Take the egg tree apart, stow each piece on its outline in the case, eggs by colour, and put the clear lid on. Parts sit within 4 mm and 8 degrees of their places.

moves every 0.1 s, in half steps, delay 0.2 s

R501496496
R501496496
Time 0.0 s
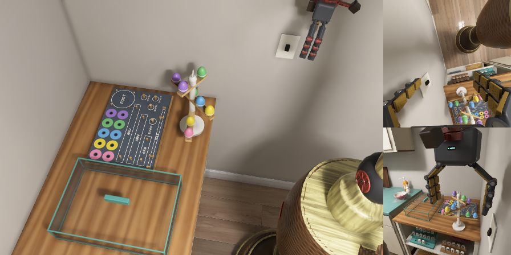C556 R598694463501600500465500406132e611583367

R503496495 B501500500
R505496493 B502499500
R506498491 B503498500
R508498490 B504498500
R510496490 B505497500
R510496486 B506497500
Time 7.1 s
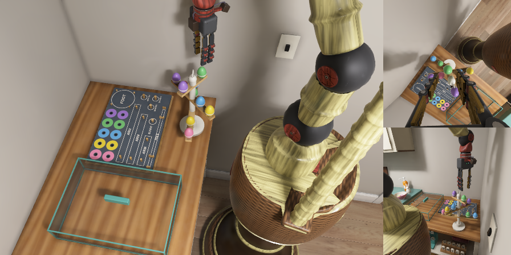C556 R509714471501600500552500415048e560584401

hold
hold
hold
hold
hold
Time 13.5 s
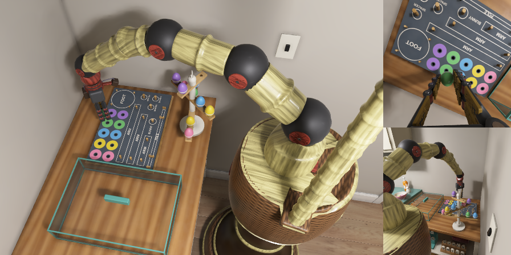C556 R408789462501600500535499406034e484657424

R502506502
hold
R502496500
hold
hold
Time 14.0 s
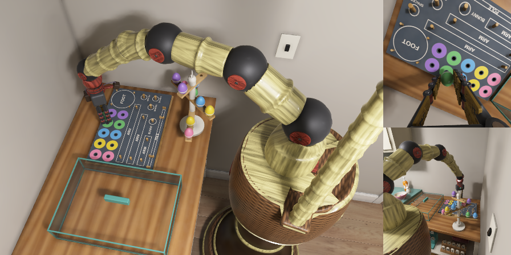C556 R408793462500600500535500406034e484659424

hold
hold
R502498502
hold
hold
hold
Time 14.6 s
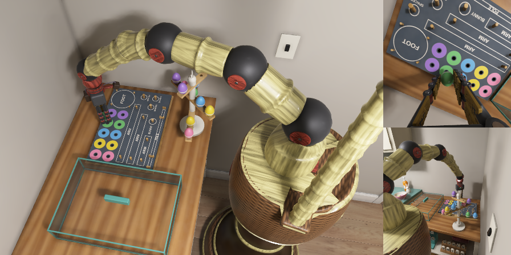C556 R408793462500600500535500406034e484659424

hold
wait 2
R504502501
R505510503
R504520501
R502524500
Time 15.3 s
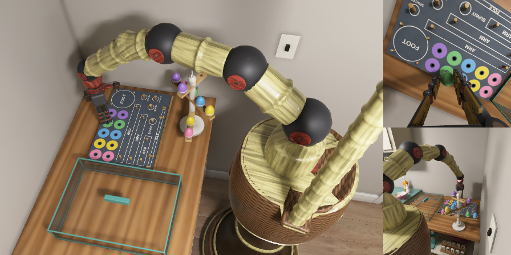C556 R408794462500600500535500406034e484660424

R502524500
R502516500500500502500
R502506500
R504500499
hold
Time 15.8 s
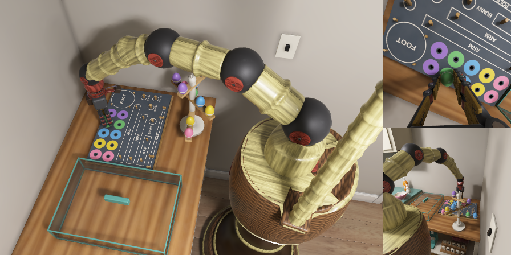C556 R408800463500600500535500406034e483665425

hold
R502498500500500500510
R502498500500500500507
hold
hold
R504496499
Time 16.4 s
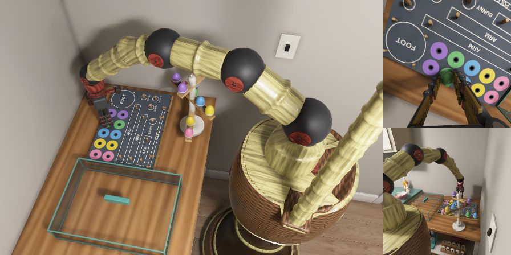C556 R408800463500600500535500406035e483665425

hold
hold
hold
R502478500
R502456500
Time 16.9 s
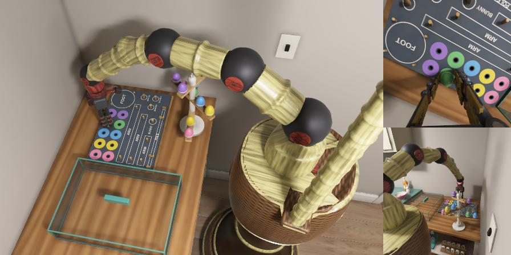C556 R408800463500600500535500406041e483665425

R506430499
R518416497500500500507
R533406494502498500500
R552406493502496498500
R565410490501496496500
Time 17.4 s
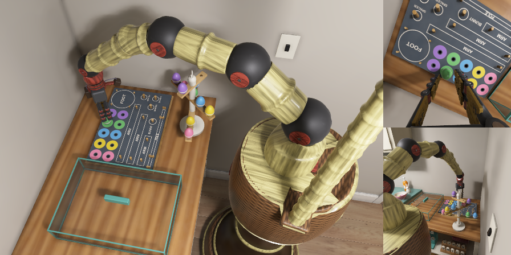C556 R410786462499600500535500406041e486654424

R571416489501496496500
R577420488501494496500
R581422487501492496500
R583424487501494496500
R583426487501494496500
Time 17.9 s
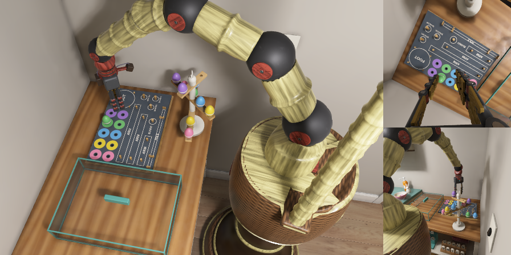C556 R428764459501600503539502408048e498629420

R583428487501494494500
R585428487501494494500
R585428487501494494500
R587428486501494496500
R587430486501494496500
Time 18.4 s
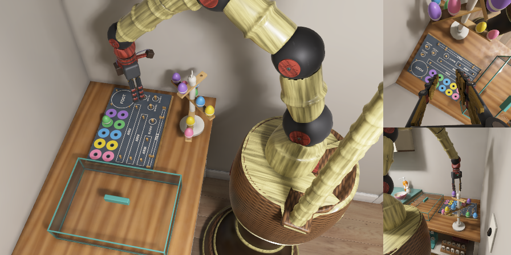C556 R447747456502600504544503410048e515609413

R587430486501494494500
R587432488501494494500
R587434488501494494500
R589440488501494496500
R587446488501496496500
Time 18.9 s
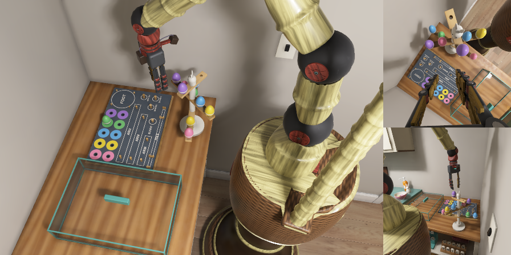C556 R470729453505600506549503413048e536593404

R574468491499498496500
R556492496
R533514500
R513522502
R504520501
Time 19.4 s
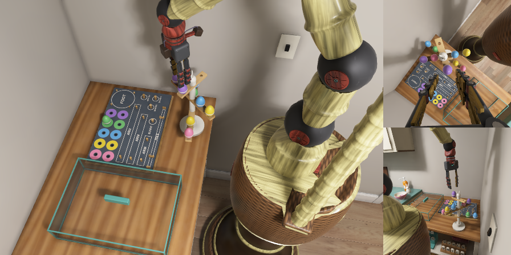C556 R490719450506600507552503415048e552586397

R504510501
R506502499
hold
hold
hold
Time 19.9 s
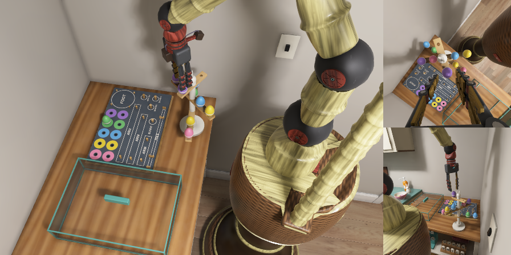C556 R491723451507600507552502415048e551587398

hold
hold
R502498500
R502498500
hold
hold
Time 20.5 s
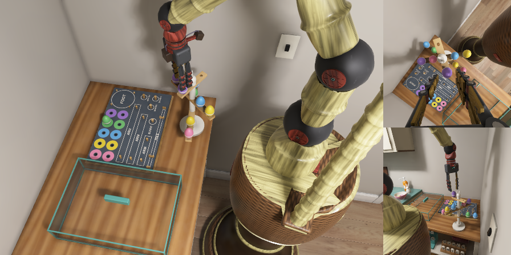C556 R491724451507599507552502415048e551587398

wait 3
R502510500
R502526502502498500500
R505540503
R505544503502500500476
R505536503
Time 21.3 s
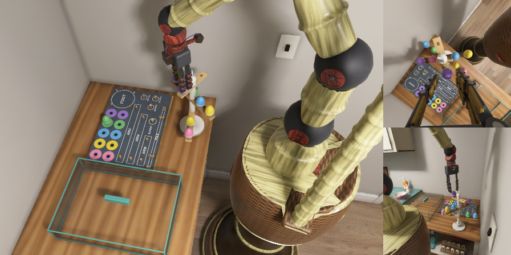C556 R491728451507599508553503415048e549588399

R504524501
R504512499
hold
hold
hold
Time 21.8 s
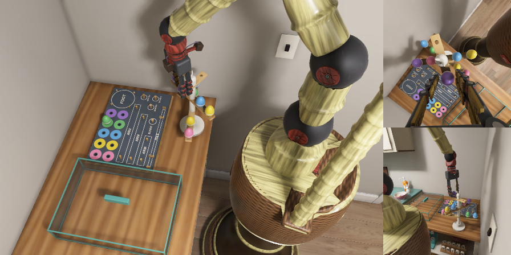C556 R491735452508599508552503415044e545591402

R502496500
hold
hold
R507492503491500508500
R509486506482500515500
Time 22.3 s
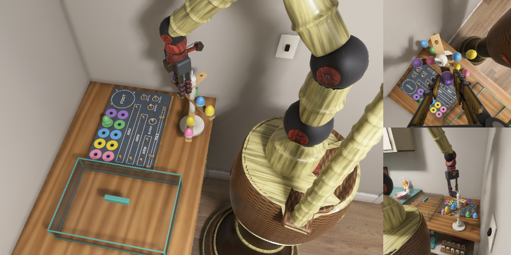C556 R491735452508599508552503415034e545591402

R507476507486500513500
R505466503
R500452498
R493444497
R476458502500498500500
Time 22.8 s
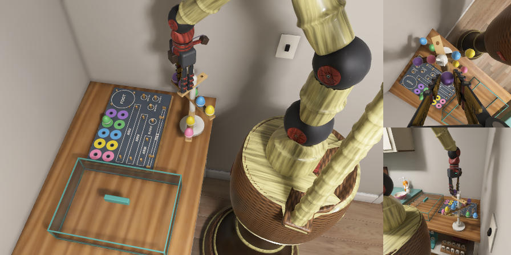C556 R493730453500600500552500415034e549589403

R457484510500496500500
R433520520500492500500
R417544525500488500500
R413560526500484502500
R417564525501480504500
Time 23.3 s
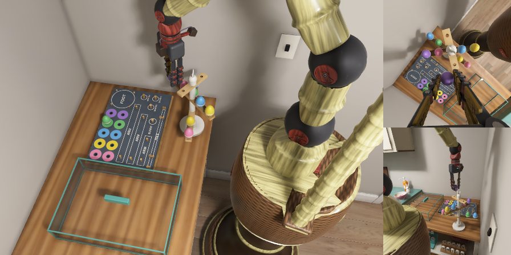C556 R484725455501600500555500416034e546589404

R420566521501480504500
R422566520501480504500
R421568523503480504500
R419570523503480504500
R419570523500480502500
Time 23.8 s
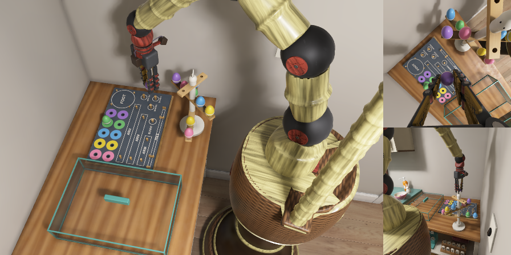C556 R458744462501600499570499428034e524604416

R419570523500480502500
R419568523503480504500
R418568521503480504500
R420568521501480504500
R419568523501480504500
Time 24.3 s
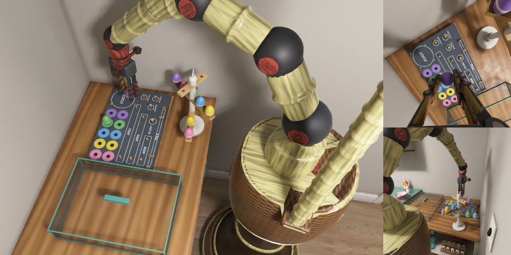C556 R436764469501600500581499442034e505624424

R419570523501482504500
R425570522503484504500
R440568517503488504500
R457560512503492504500
R479546506
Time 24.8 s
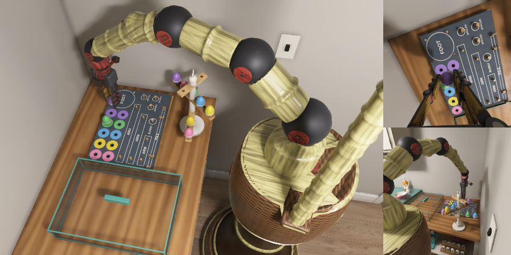C556 R416781474501600499589499455034e490650430

R494532501
R502520500
R504512499
hold
hold
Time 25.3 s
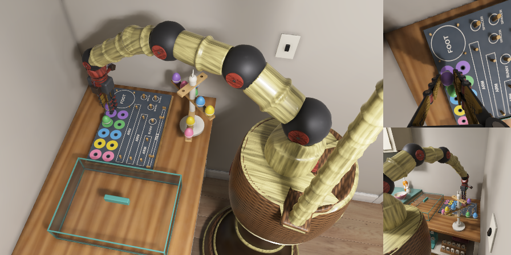C556 R410793476500600500591500458034e486664431

hold
hold
hold
hold
R504496497
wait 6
R504500497
R504508497500500498500
R504516497
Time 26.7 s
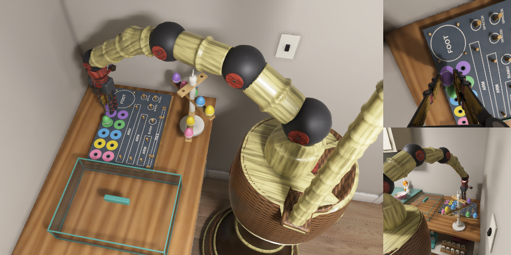C556 R410794476500600500591500458034e486664431

R502518498
R502516498
R502512500
hold
R504500499
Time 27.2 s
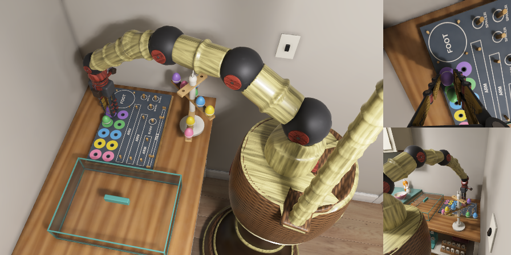C556 R410799476501600500591499458034e485668431

hold
hold
R504498497500500500510
R504498497500500500507
hold
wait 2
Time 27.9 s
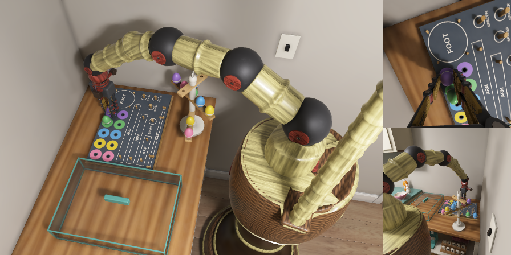C556 R410800476501600500591500458034e485669432

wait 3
R502496500
hold
hold
R502476498
R504454497
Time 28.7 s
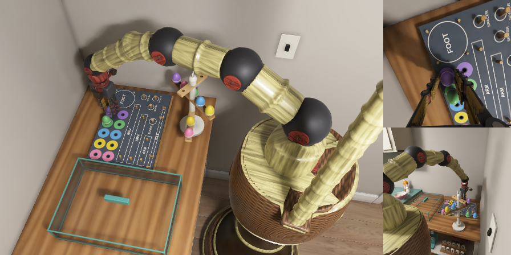C556 R411800476501600500591499458041e485669432

R508426499
R520414496500502500505
R537404493500508500500
R557404490500514500500
R569406489500518500500
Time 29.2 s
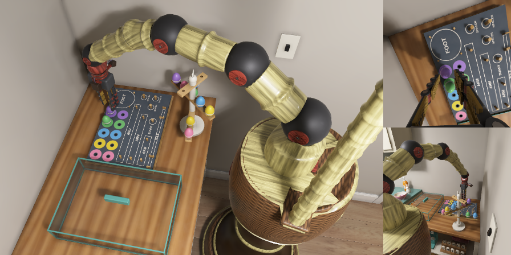C556 R413785475500600501590500457041e487657430

R577412488498522498500
R581418487497526496500
R583420487498526498500
R583422487500526498500
R587422486500526498500
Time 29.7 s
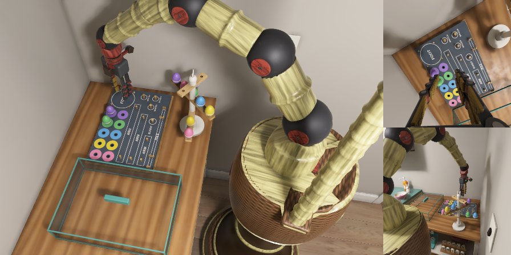C556 R432763472500600501580501440046e501630427

R587422486497526496500
R587422486497524496500
R587424486498524498500
R587424486500526498500
R587422486500526498500
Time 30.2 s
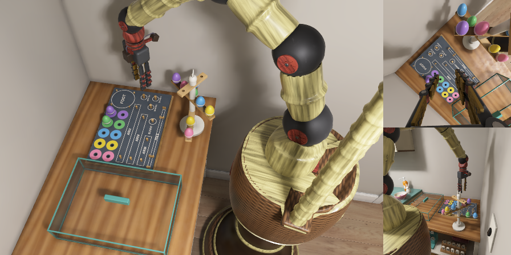C556 R454743469499600500565501424046e519609420

R587422484497526496500
R587424486497526496500
R587424486500526498500
R589424486500524498500
R589426486498524498500
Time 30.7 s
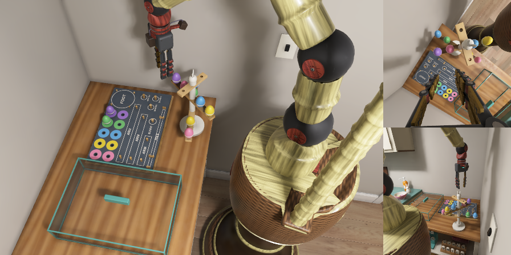C556 R477723465499600500545501411046e539593410

R585442487497520496500
R577462488499516496500
R557496492
R536524496500504498500
R518538499
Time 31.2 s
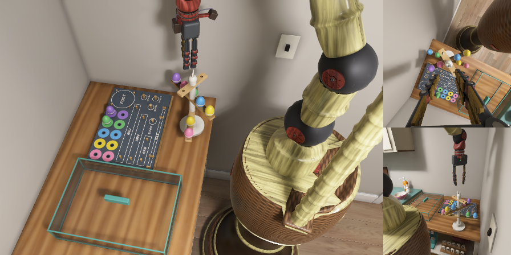C556 R498709462499600500529501404046e558584398

R508532499500502498500
R504520499
R504512497
hold
hold
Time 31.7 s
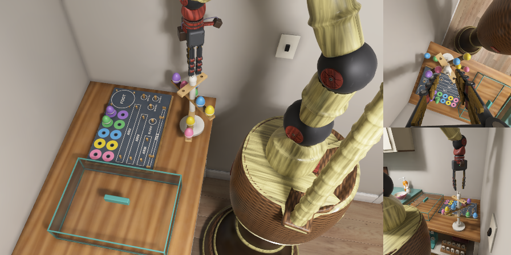C556 R501717462500600500527500404046e558585400

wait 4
R502498498
hold
R502498498
hold
hold
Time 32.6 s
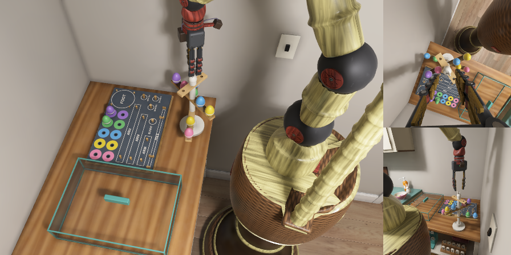C556 R501718462500600500527500404046e557585400

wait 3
R504514499
R504534499
R504554499
R502560500500500500474
R502552500
R502534498
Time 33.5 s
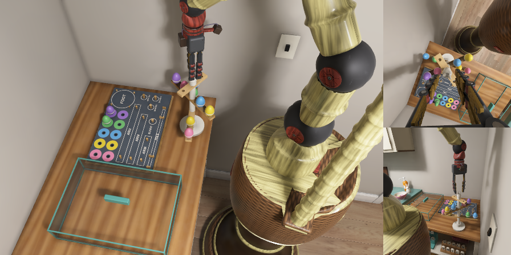C556 R501723462500600500527500404046e555587403

R504514497
hold
hold
hold
hold
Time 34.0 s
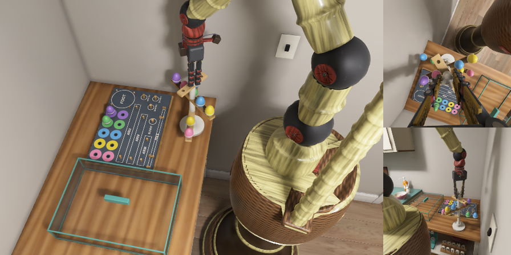C556 R501734462500600500527500404030e551590407

hold
R502484498
R502468498
R502446498
R501434496
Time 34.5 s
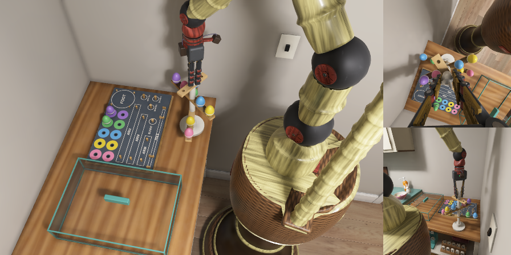C556 R501733462500600500527500404029e552590407

R491432497
R480444500500502500500
R460478503
R444516504498504500500
R433552502498506500500
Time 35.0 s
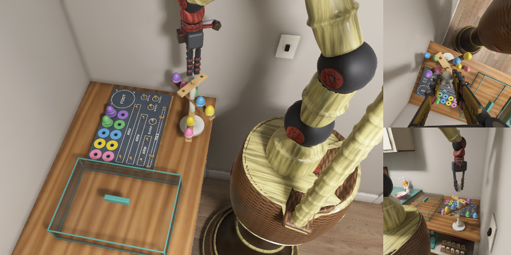C556 R499718462500600500527500404029e556586401

R429570503500506502500
R433580502500506502500
R439584501500508502500
R443588500502508502500
R445590500503508504500
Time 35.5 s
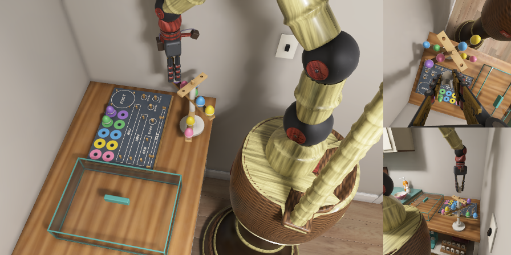C556 R482731463501600499522499403029e541594410

R447592501501508504500
R449594501501506504500
R456598502500506502500
R462600501502508502500
R469602499502508502500
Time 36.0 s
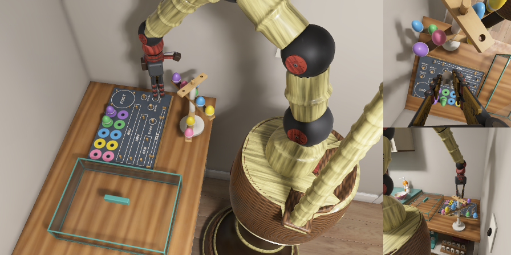C556 R468753464501600499516499401029e522609420

R478600500501506504500
R488590500501504504500
R494576499
R498552498
R502534498
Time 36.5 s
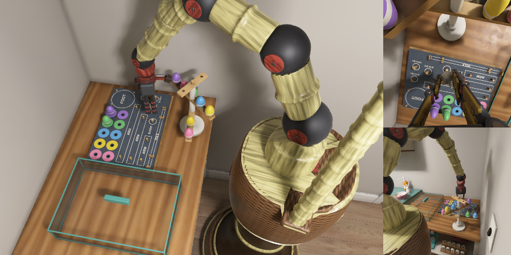C556 R458783464501600499510499400029e509628428

R502518500
R504512499
R502504500
hold
hold
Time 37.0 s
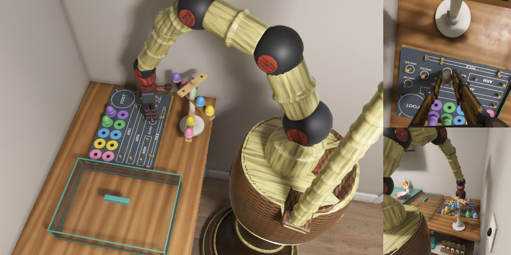C556 R458792464500600499510499400029e505635430

hold
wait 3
R502504498
R501510496502500502500
R501518496
R502520498
